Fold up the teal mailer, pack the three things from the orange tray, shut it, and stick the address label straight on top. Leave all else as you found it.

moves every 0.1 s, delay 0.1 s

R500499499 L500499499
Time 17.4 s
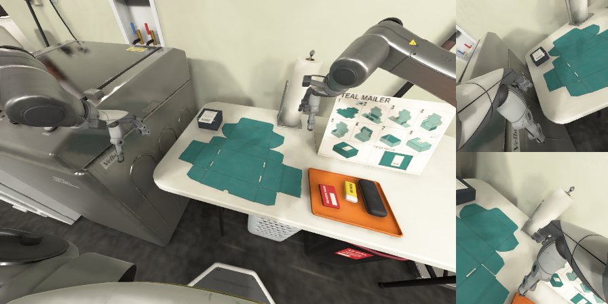C547 R570579366500600500519500598104t509490633i525612635m507613635r489613631e633542287 L427584336500600500481500402104t509510633i525388635m506387635r489387631e363502255 E511546

R501497499 L500497499
R501493499e500495501 L500493499e499496502
R501487499e500488501 L500486498e499489503
R500480498e499481501 L500480498e498483503
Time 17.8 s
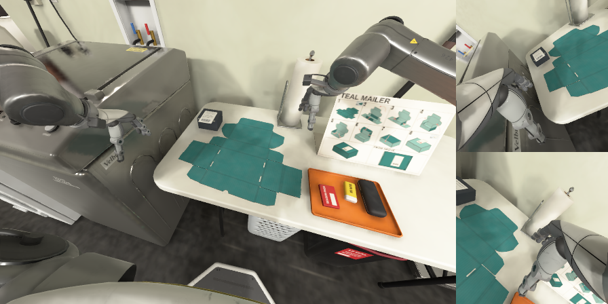C547 R570579366500600500519500598104t509490633i525612635m507613635r489613631e633542287 L426584336500600500481500402104t509510633i525388635m506387635r489387631e363501254 E511546

R500475498e499478501 L500475498e499480502
R500471499e499476501 L500470499e500478500
R501473499e499477501 L500472499e499479501
R501476499e499478501 L501477498e498481503
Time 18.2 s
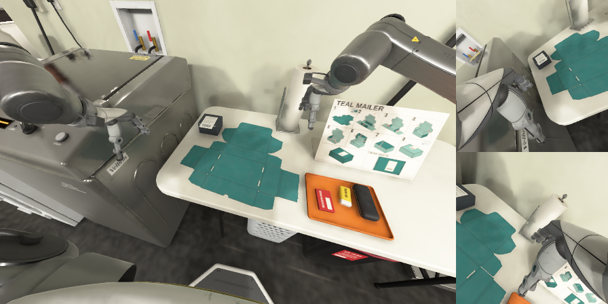C547 R570577366500600500519500598104t509490633i525612635m507613635r489613631e633541287 L426582336500600500481500402104t509510633i525388635m506387635r489387631e363501254 E511546

R501478499e500479501 L501479498e498481504
R500477499e499478501 L500476499e499480502
R500478498e499479501 L500477499e499481502
R500480498e499481501 L500480498e498483503
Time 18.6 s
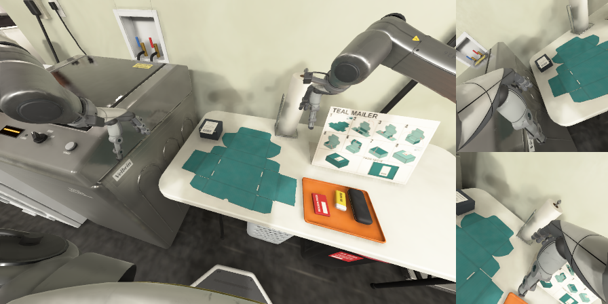C547 R570577366500600500519500598104t509490633i525612635m507613635r489613631e633541287 L427582336500600500481500402104t509510633i525388635m506387635r489387631e363501254 E511546

R501480499e500481501 L500480498e498483504
R501477499e499479501 L500477499e498481503
R501476499e499479501 L500476499e499480503
R500477498e499479501 L500477498e499481503
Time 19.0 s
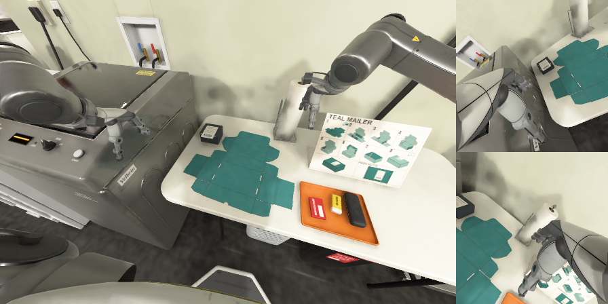C547 R570577366500600500519500598104t509490633i525612635m507613635r489613631e633542287 L426583336500600500481500402104t509510633i525388635m506387635r489387631e363502254 E511546

R500478498e499479501 L500477498e499481503
R500478499e499479501 L500478499e498482504
R501481499e500481501 L500481499e497483506
R501487499e500486501 L501487498e497487507
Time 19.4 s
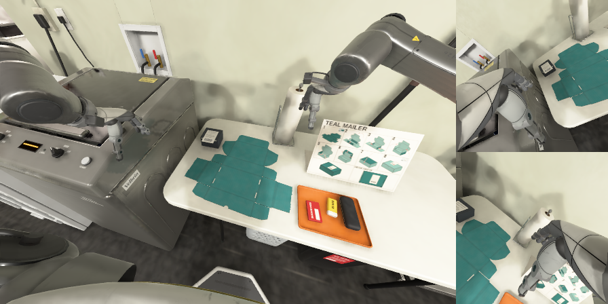C547 R570578366500600500519500598104t509490633i525612635m507613635r489613631e633541287 L426583336500600500481500402104t509510633i525388635m506387635r489387631e363501254 E511546

Re500492500
hold
L500498499
hold
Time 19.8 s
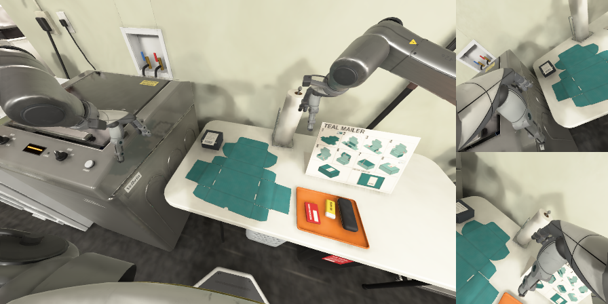C547 R570579366500600500519500598104t509490633i525612635m507613635r489613631e633541287 L427584335500600500481500402104t509510633i525388635m506387635r489387631e363501255 E511546

hold
hold
B492500503
B478500509
B462499516
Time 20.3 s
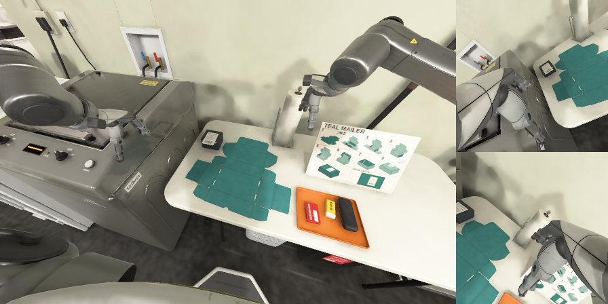C547 R570579366500600500519500598104t509490633i525612635m507613635r489613631e633541286 L427584335500600500481500402104t509510633i525388635m506387635r489387631e363501253 E511546

B451499521
B445499523
B445499523
B452499520
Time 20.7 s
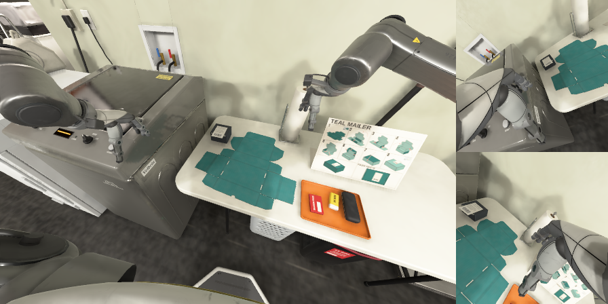C546 R570578366500600500519500598104t509490633i525612635m507613635r489613631e632541286 L427583335500600500481500402104t509510633i525388635m506387635r489387631e363501251 E511546

B464499515
B480500508
hold
hold
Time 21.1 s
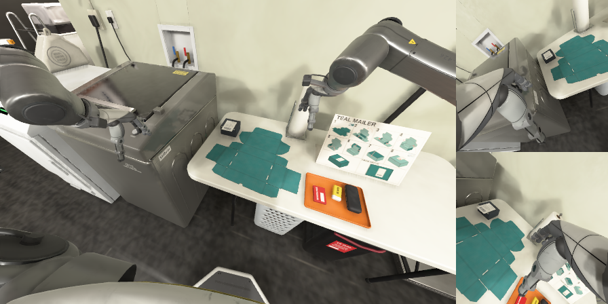C546 R571578367500600500519500598104t509490633i525612635m507613635r489613631e633542289 L427584337500600500481500402104t509510633i525388635m506387635r489387631e363502257 E511546

hold
hold
hold
hold
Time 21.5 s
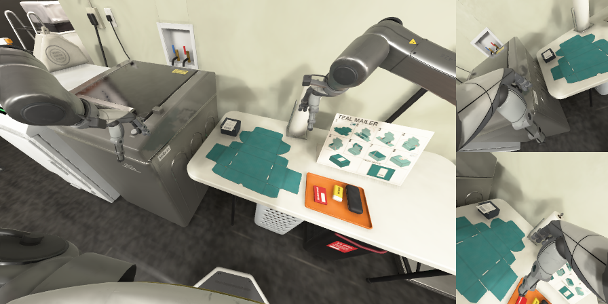C547 R570579366500600500519500598104t509490633i525612635m507613635r489613631e633541286 L427584335500600500481500402104t509510633i525388635m506387635r489387631e363501253 E511546

hold
hold
hold
hold
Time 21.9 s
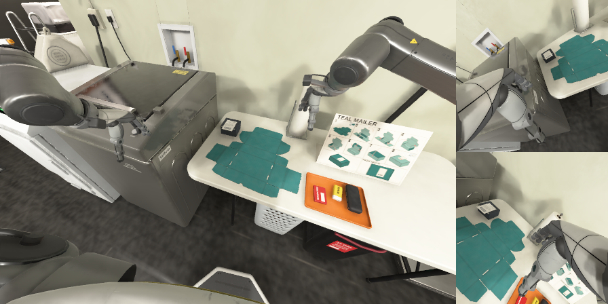C547 R570579367500600500519500598104t509490633i525612635m507613635r489613631e633541287 L427584336500600500481500402104t509510633i525388635m506387635r489387631e363501255 E511546

hold
L502498498500499498500
L506499499499497494500
L511499501497493489500
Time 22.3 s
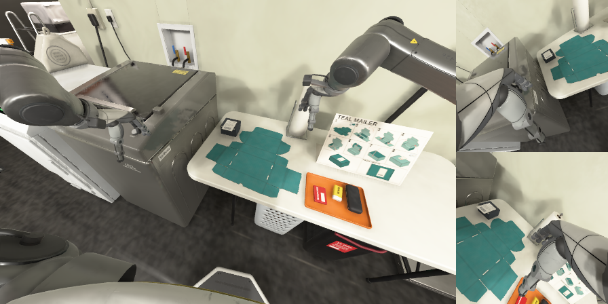C547 R570579366500600500519500598104t509490633i525612635m507613635r489613631e633541287 L427584336502600500482500402104t509510633i525388635m506387635r489387631e363502255 E511546

L516498502495489483500
L522496503494486477500
L526494505492483472500e490520511
L529490508489479467500e488525514
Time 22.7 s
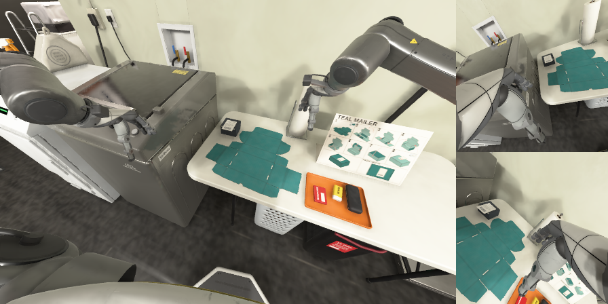C547 R570579366500600500519500598104t509490633i525612635m507613635r489613631e633541287 L436583337529596495498495400104t509510633i525388635m506387635r489387631e360507257 E511546

L531486513485476462500e489527517
L531483518482473458500e490527519
L530480523478470454500e491530521
L527477529474468452500
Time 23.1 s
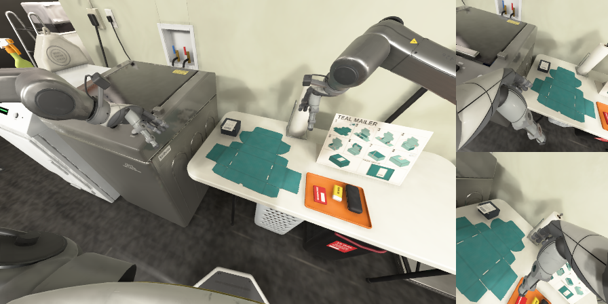C547 R570579366500600500519500598104t509490633i525612635m507613635r489613631e633541287 L451576344577564496523466409104t509510633i525388635m506387635r489387631e356517264 E511546

L521476535470466450500
L515479541465465448500e497533528
L509484546461465447500e500533531
L504493551457465447500e502533533
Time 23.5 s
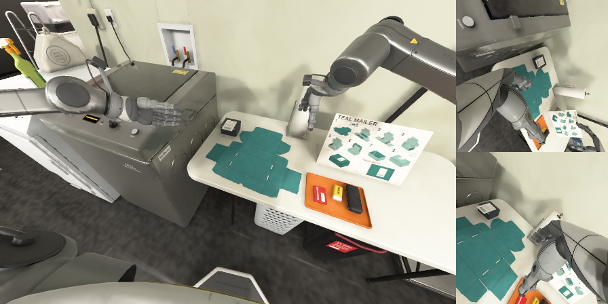C547 R570579366500600500519500598104t509490633i525612635m507613635r489613631e633541287 L459564361597501526514415450104t509510633i525388635m506387635r489387631e355530275 E511546

L501504553454465448500
L501515551451466448500
L505524547448467449500
L510533542446468451500
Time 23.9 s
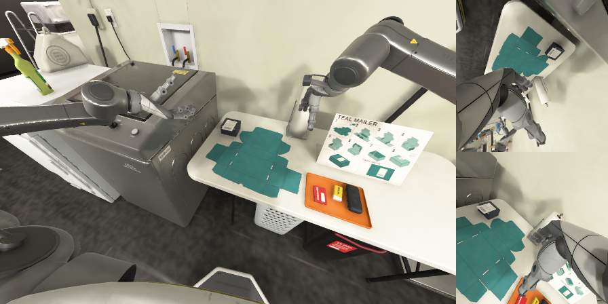C547 R570579366500600500519500598104t509490633i525612635m507613635r489613631e633541287 L459564382565474572462408501104t509510633i525388635m506387635r489387631e357540286 E511546

L516541534445468454500
L521549526445468458500
Re499500501 L524554518446468463500e530508541
Re499500501 L526555510448468467500e532504540
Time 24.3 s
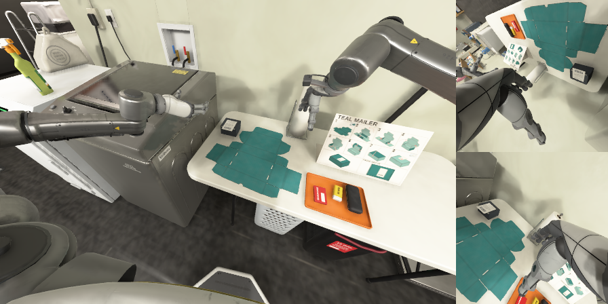C547 R570579366500600500519500598104t509490633i525612635m507613635r489613631e633541286 L462583399518517597408468523104t509510633i525388635m506387635r489387631e366548302 E511546

L526554503451468472500e533499537
Re499501502 L526550497455468477500e535496535
L523547492459467482500e535494532
Re499503502 L520542489463468486500e534493528
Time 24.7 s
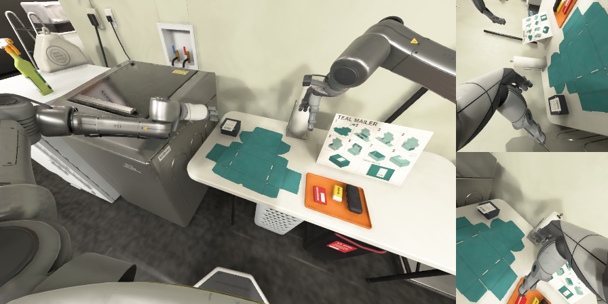C547 R570579366500600500519500598104t509490633i525612635m507613635r489613631e633541286 L473612400498580560404515476104t509510633i525388635m506387635r489387631e382549320 E511546

L515536488467469489500e534490525
L512531487472471493500e530490521
L508525488477473496500e528491518
L505520489482476498500e525492515
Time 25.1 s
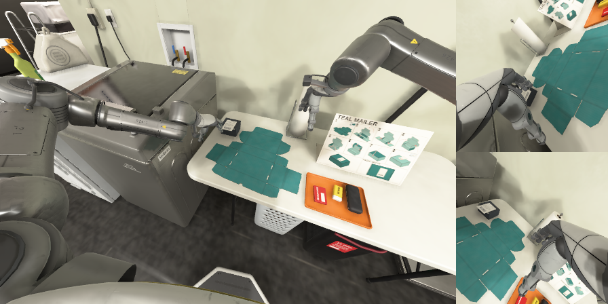C547 R570579366500600500519500598104t509490633i525612635m507613635r489613631e633541286 L479627394495599516427507432104t509510633i525388635m506387635r489387631e393544328 E511546

L503516491486479499500e524490513
L502512492489483500500e519493510
L501508494492487500500e516496508
L500504496495491500500e510497505
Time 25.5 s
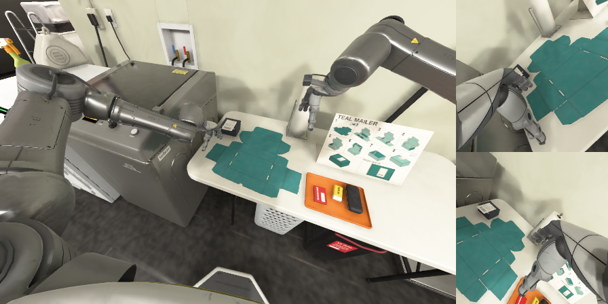C547 R570579366500600500519500598104t509490633i525612635m507613635r489613631e633541286 L480634390495600494450492414104t509510633i525388635m506387635r489387631e400541332 E511546

L500502497e508500504
hold
hold
L500499499500500500500
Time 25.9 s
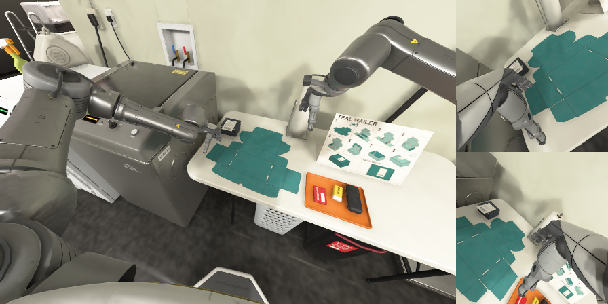C547 R570579366500600500519500598104t509490633i525612635m507613635r489613631e633541286 L481636389495599491455490412104t509510633i525388635m506387635r489387631e401541333 E511546

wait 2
R498500499500501502500
R494502499501502506500
R490504500501504510500e501504499
R485505500501506515500e501505499
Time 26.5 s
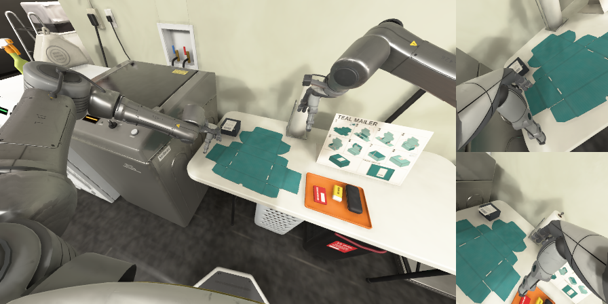C547 R568580366492600500522501598104t509490633i525612635m507613635r489613631e633542286 L481635389495599491455490412104t509510633i525388635m506387635r489387631e401541333 E511546

R481506501501508520500e502511499
R477506501500510525500e502513499
R475506500499513529500e505514495
R474504500497515534500e504516496
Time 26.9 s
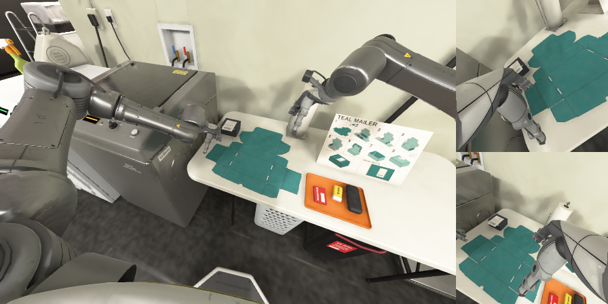C547 R559582367465594503532509594104t509490633i525612635m507613635r489613631e634545285 L481636389495599491455490412104t509510633i525388635m506387635r489387631e401541333 E511546

R473500501496517538500e506517494
R474497502493520542500e506519493
R475492502490522547500e505522492
R477485504486524552500e505523492
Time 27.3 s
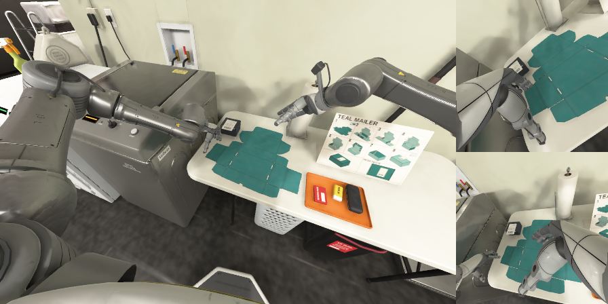C547 R545580369418556514543543579104t509490633i525612635m506613635r489613631e637553281 L480635389495599491455490412104t509510633i525388635m506387635r489387631e401541333 E511546

R478477505482525557500e503521494
R479469507477524563500e501526496
R482455511472523571500e497526500
R489448517466522577500e493528504
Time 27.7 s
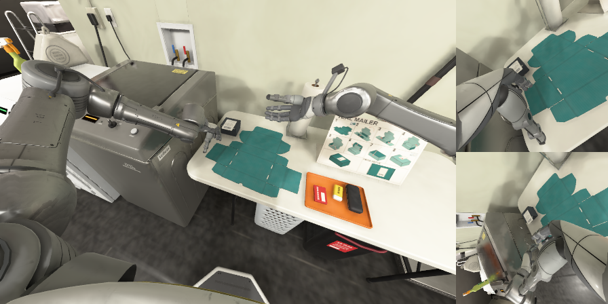C547 R535564374410483540504589546104t509490633i525612635m506613635r489613631e638561279 L480635389495599491455490412104t509510633i525388635m506387635r489387631e401541333 E511546

R503451524460521582500e489532507
R519461533456521585500e487533508
R534481539454520585500e486534507
R543505540453520584500e485535507
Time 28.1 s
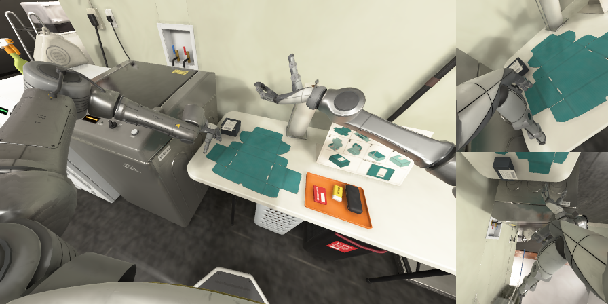C547 R545547389479452585415553509104t509490633i525612635m506613635r489613631e634571282 L481636389495599491455490412104t509510633i525388635m506387635r489387631e401541333 E511546

R547529538453521582500
R545552533453523578500e484534505
R539567523455525574500e484531504
R531579512457527568500e484528503
